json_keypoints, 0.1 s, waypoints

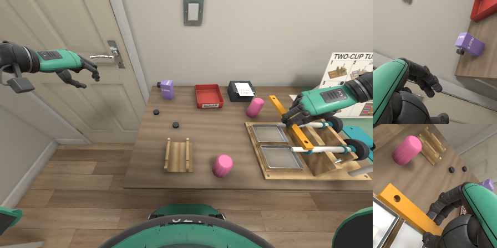R 378 -352 177, 18 -1 -98, 0 100 -1, 17, tips 15 31 124, 24 63 125, 7 63 126, -10 43 56, -22 42 51. L 520 349 242, 41 7 -91, -68 69 -25, 32, tips 15 -23 124, 23 -70 125, 6 -70 125, -10 -40 66, -22 -39 59. Base. Head 0 46. Camera 123 0 495, 62 0 -78, 0 -100 0
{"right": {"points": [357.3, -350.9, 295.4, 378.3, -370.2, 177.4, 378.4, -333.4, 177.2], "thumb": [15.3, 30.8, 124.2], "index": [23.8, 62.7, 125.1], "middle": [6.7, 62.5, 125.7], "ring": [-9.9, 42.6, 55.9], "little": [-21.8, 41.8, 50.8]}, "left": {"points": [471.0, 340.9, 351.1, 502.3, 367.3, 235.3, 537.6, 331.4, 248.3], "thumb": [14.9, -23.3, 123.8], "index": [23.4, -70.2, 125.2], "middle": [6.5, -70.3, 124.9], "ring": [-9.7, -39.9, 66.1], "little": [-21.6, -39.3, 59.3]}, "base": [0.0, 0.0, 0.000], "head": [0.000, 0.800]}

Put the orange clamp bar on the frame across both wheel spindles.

{"right": {"points": [357.9, -351.3, 296.3, 378.9, -363.4, 178.2, 378.9, -340.6, 178.1], "thumb": [16.8, 49.8, 117.5], "index": [22.5, 53.9, 122.3], "middle": [6.0, 52.8, 121.6], "ring": [-10.4, 42.1, 56.5], "little": [-21.5, 41.8, 50.7]}, "left": {"points": [471.0, 340.3, 351.5, 502.2, 366.8, 235.7, 537.5, 330.9, 248.7], "thumb": [15.0, -23.1, 123.8], "index": [23.4, -69.9, 125.1], "middle": [6.6, -69.6, 124.9], "ring": [-9.8, -40.0, 65.3], "little": [-21.3, -39.6, 58.0]}, "base": [-16.2, -60.8, 0.000], "head": [0.009, 0.791]}
